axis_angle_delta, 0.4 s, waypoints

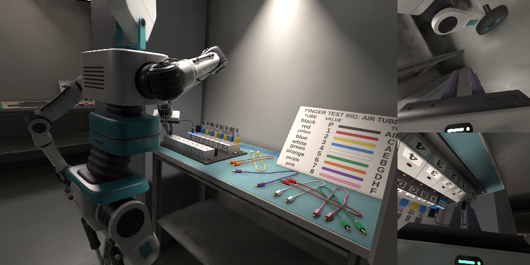R 405 181 926, 54 47 -70, -66 75 0, 12. L 63 372 513, 49 -19 -85, -77 36 -52, 30. Base. Camera -382 -810 1207, 70 68 -21, 71 -71 5

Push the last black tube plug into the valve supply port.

right position: 0.0 0.0 -2.0; rotation: -0.57 0.82 0.05 0.7; gripper: 0.0
left position: 0.0 0.0 0.0
base: 0.0 0.0 0.0
